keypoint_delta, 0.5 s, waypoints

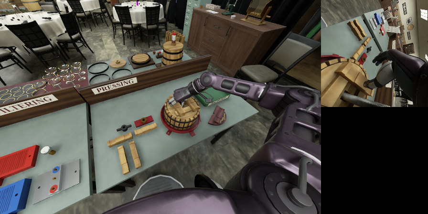R 89 450 386, -15 92 36, -94 -2 -35, 56, tips 13 5 105, 20 74 105, 5 73 105, -8 34 55, -18 33 50. Base. Head -14 52. Camera 1447, 0 78 62, 100 0 0

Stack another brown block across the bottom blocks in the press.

R436506495524516453506504505t500500500i500500500m500500500r500500500l500500499
